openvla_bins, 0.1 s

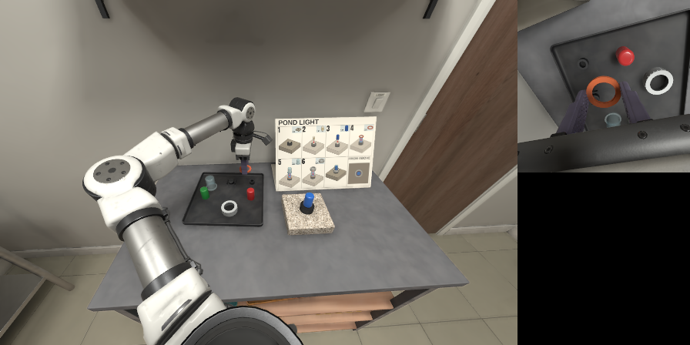R -52 -22 688, 0 76 65, -4 65 -76, 45. Base. Head -12 40. Camera 557, 0 -77 -64

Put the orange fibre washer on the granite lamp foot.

143 133 120 128 129 128 82 128 128 128 128 128
